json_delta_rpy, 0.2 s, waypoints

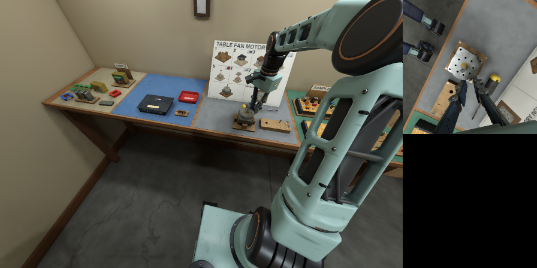R 561 14 78, 0 0 -100, 71 71 0, 19. Base. Camera -6 152 522, 61 14 -78, 22 -98 0

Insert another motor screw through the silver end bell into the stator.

{"arm": {"position": {"x": 0.2, "y": -1.0, "z": 20.0}}, "base": {"forward": -0.1, "left": 0.0, "turn_left": 0.0}}
